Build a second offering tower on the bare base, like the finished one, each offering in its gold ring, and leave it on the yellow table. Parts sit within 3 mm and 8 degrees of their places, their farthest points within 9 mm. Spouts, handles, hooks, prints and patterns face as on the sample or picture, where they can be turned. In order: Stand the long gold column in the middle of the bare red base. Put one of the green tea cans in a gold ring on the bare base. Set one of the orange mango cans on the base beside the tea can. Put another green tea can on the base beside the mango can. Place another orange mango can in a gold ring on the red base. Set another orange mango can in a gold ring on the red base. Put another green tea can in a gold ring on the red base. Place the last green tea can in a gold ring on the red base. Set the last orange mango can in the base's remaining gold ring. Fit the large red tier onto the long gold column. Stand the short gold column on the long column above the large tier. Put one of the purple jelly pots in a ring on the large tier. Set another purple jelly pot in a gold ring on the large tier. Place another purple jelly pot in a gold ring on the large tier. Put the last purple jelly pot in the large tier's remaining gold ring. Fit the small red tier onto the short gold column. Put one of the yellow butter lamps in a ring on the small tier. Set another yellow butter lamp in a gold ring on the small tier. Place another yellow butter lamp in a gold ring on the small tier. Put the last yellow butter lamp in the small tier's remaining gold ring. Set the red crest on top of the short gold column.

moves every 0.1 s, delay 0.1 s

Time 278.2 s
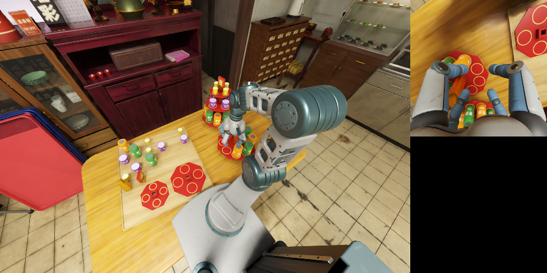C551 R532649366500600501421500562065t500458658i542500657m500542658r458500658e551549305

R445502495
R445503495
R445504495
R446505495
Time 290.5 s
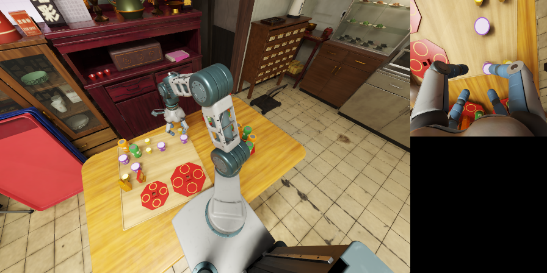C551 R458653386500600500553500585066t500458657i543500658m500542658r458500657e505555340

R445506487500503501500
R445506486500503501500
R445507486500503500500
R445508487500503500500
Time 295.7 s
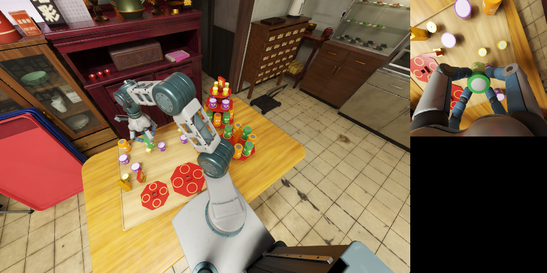C551 R423651371499600500570500571046t500468657i533500657m500533658r467500657e479561337

R558497502500509499500
R557497502499509499500
R557497503499509500500
R557497502500509500500
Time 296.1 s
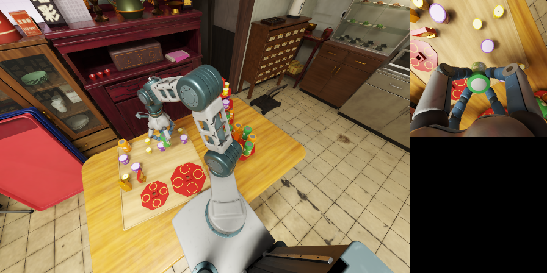C551 R447650372500600500579500562046t500468657i533500657m500533658r467500657e498554334

R557497502500509499500
R557498502499509499500
R557498502499509499500e539497488
R558498502500509500500
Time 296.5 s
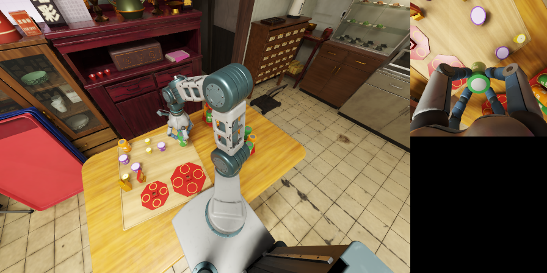C551 R471649373499600500586501551046t500468657i533500657m500533658r467500657e515550328

R558498502500509500500m499483493
R557499502500509499500
R556500502499509499500
R557501502500509499500
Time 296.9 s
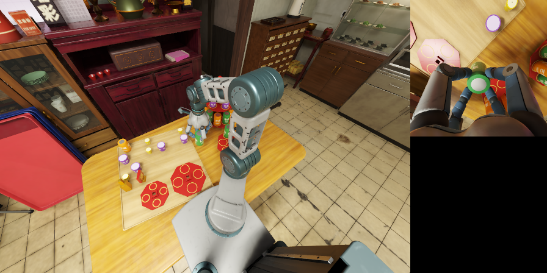C551 R496649374500600500592500539046t500468657i532500657m500533658r467500657e530549322

R557502502500509500500
R557503502500509500500
R556505502500508499500
R552508502500507499500
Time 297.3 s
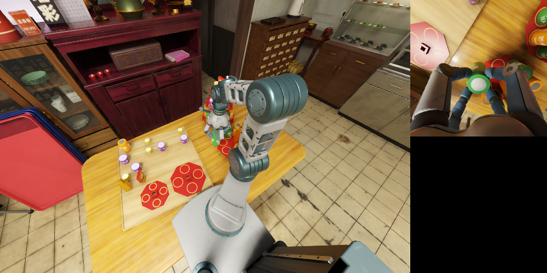C551 R520650375499600500596501527046t500468657i532500657m500533658r467500657e540549316

R541513501500506499500m499484493
R529518501500505500500m499484493
R514526501500504500500m499484493
R504531500m499484494
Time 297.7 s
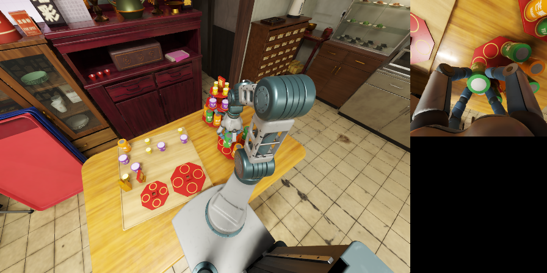C551 R535657376499600500598501519046t500468657i532500657m500533657r467500657e544549317

R500526500m499484494e500503520
R500517500m499484494e501503513
R500508499m499484494e500502506
Rm499484494
